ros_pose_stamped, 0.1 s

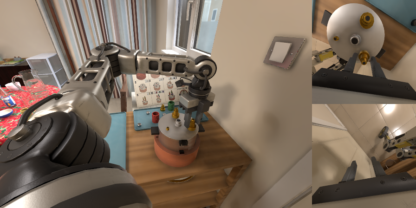R 211 -431 194, 0 0 -100, -66 75 0, 44. L 413 290 173, 0 -1 -100, 98 -18 0, 40. Base. Head 55 33. Camera 91 73 487, 48 69 -54, 82 -57 0
right_pose: {position: {x: 0.2106, y: -0.4314, z: 0.1944}, orientation: {x: 0.353, y: -0.936, z: -0.001, w: 0.002}}
right_gripper: {position: 0.0442}
left_pose: {position: {x: 0.4126, y: 0.2897, z: 0.1725}, orientation: {x: 0.769, y: 0.640, z: -0.004, w: 0.001}}
left_gripper: {position: 0.0402}
base: {forward: 0.0000, left: 0.0000, turn_left: 0.000}
head: {pan: 0.959, tilt: 0.568}

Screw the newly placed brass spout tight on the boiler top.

right_pose: {position: {x: 0.2107, y: -0.4312, z: 0.1944}, orientation: {x: 0.353, y: -0.936, z: -0.001, w: 0.002}}
left_pose: {position: {x: 0.4127, y: 0.2898, z: 0.1727}, orientation: {x: 0.580, y: 0.814, z: -0.003, w: 0.002}}
